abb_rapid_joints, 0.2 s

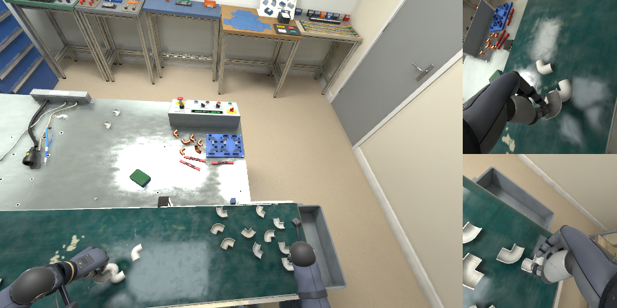R joints 57 58 -51 68 47 -96 96, 553 -553 196, 0 22 -98, -7 -97 -22, 4, tips 15 33 124, 15 61 126, 6 43 74, -9 40 66, -22 39 59. L joints 52 36 -53 99 57 -82 8, 541 141 195, -16 17 -97, -74 64 23, 0, tips 15 -39 125, 17 -52 126, 7 -44 69, -10 -40 61, -22 -40 56. Torso joints 762. Base. Camera 492 -205 1011, 55 -13 -83, -4 -99 13
T_ROB_R: MoveAbsJ [56.9,58.0,-51.4,68.1,46.7,-96.2,95.7], vmax, fine, tool0;
T_ROB_R: g_MoveTo 3.9;
T_ROB_R: Set_thumb [15.0,33.3,124.0];
T_ROB_R: Set_index [15.5,61.1,125.6];
T_ROB_R: Set_middle [6.1,43.3,74.0];
T_ROB_R: Set_ring [-9.5,40.0,66.0];
T_ROB_R: Set_little [-21.7,39.3,59.2];
T_ROB_L: MoveAbsJ [52.3,35.9,-53.4,99.4,56.9,-81.9,8.3], vmax, fine, tool0;
T_ROB_L: g_MoveTo 0.0;
T_ROB_L: Set_thumb [15.2,-39.5,124.5];
T_ROB_L: Set_index [16.8,-52.2,125.7];
T_ROB_L: Set_middle [6.5,-43.8,68.8];
T_ROB_L: Set_ring [-9.7,-40.5,61.2];
T_ROB_L: Set_little [-21.6,-40.3,55.6];
Set_torso [761.5];
Set_base [0.0,0.0,0.0];

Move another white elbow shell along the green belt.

T_ROB_R: g_MoveTo 4.2;
T_ROB_R: Set_thumb [14.9,33.1,124.0];
T_ROB_R: Set_index [15.3,61.0,125.6];
T_ROB_R: Set_middle [5.7,43.5,73.6];
T_ROB_R: Set_ring [-9.5,40.1,66.2];
T_ROB_R: Set_little [-21.5,39.2,59.2];
T_ROB_L: MoveAbsJ [53.3,29.2,-56.3,100.0,55.3,-83.2,8.5], vmax, fine, tool0;
T_ROB_L: g_MoveTo 0.5;
T_ROB_L: Set_thumb [15.9,-44.4,123.1];
T_ROB_L: Set_index [17.1,-47.5,124.0];
T_ROB_L: Set_middle [6.5,-43.7,69.4];
T_ROB_L: Set_ring [-9.7,-40.4,61.7];
T_ROB_L: Set_little [-20.9,-39.8,55.8];
